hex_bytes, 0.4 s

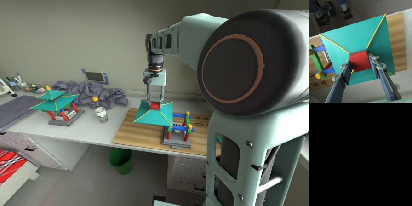R 4 334 445, 0 100 -1, -99 0 14, 45. Base. Camera 589, 0 59 80, 100 0 0

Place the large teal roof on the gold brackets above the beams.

7EB3997097F27FD81ABDD800800800
